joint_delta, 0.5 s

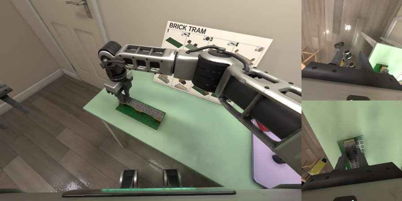R joints 78 -9 -89 63 -103 87 12, 439 115 63, 1 0 -100, 88 -48 1, 31. L joints 67 101 -63 128 96 -91 89, 280 399 171, 0 0 -100, 88 -48 0, 46. Torso joints 356. Base. Head -1 53. Camera 114 -1 461, 61 -1 -80, -1 -100 0

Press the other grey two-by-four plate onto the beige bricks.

R484494488483492484492470 L499497500497499499499500 B500500500
